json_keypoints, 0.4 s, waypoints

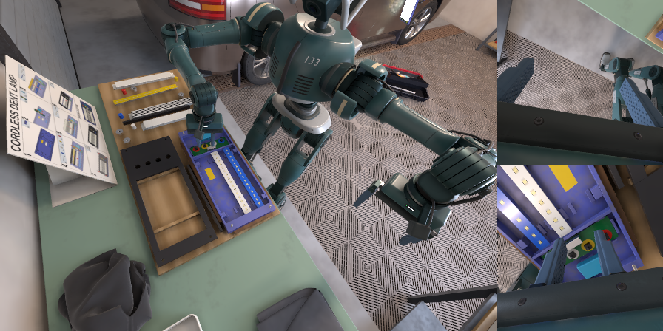R 437 -65 927, 0 1 -100, 82 -58 0, 36. L 352 479 1101, 0 0 -100, 0 -100 0, 110. Base. Camera 748 365 1564, -47 -34 -82, -71 69 12
{"right": {"points": [436.5, -65.3, 1047.5, 414.0, -48.4, 927.5, 459.8, -80.9, 927.5]}, "left": {"points": [351.4, 479.5, 1220.8, 351.8, 414.4, 1100.8, 351.7, 544.4, 1100.7]}, "base": [0.0, 0.0, 0.000]}

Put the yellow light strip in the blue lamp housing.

{"right": {"points": [434.7, -217.9, 1046.4, 419.2, -194.3, 926.4, 449.2, -241.8, 926.3]}, "left": {"points": [351.3, 479.6, 1220.9, 351.7, 414.6, 1100.9, 351.6, 544.6, 1100.9]}}
